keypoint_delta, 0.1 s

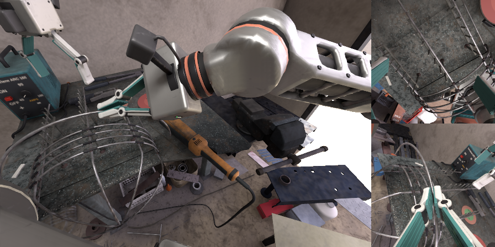R -152 182 229, -89 44 15, -19 -65 74, 4. L -337 198 388, 0 100 0, 97 0 -26, 144. Camera 445, 0 69 72, 100 0 0

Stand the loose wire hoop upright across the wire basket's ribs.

R474559483500498502500502494 L500500500500500500500500500
